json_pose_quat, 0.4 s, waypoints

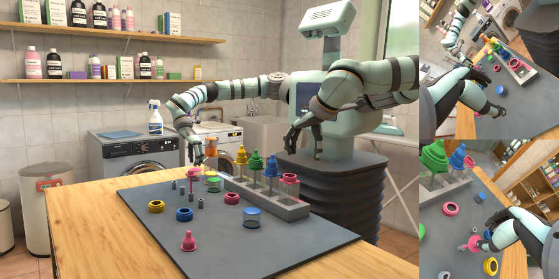R 521 -110 1015, -1 0 -100, 3 100 0, 33, tips 13 16 104, 18 63 105, 3 62 105. L 401 247 1105, 0 0 -100, -9 100 0, 60, tips 13 -3 105, 18 -75 106, 3 -76 106. Base. Camera 979 761 1284, -50 -84 -19, -86 51 0
{"right": {"position": [0.521, -0.110, 1.015], "rotation": [0.005, -0.014, -1.000, -0.002], "gripper": 0.033, "thumb": [0.013, 0.016, 0.104], "index": [0.018, 0.063, 0.105], "middle": [0.003, 0.062, 0.105]}, "left": {"position": [0.401, 0.247, 1.105], "rotation": [0.001, -0.047, 0.999, 0.001], "gripper": 0.060, "thumb": [0.013, -0.003, 0.105], "index": [0.018, -0.075, 0.106], "middle": [0.003, -0.076, 0.106]}, "base": [0.000, 0.000, 0.000]}

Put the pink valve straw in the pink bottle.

{"right": {"position": [0.530, -0.120, 1.011], "rotation": [0.000, 0.002, -1.000, 0.001], "gripper": 0.034, "index": [0.018, 0.062, 0.105], "middle": [0.004, 0.062, 0.105]}, "left": {"rotation": [0.001, -0.047, 0.999, 0.000], "middle": [0.004, -0.075, 0.106]}}
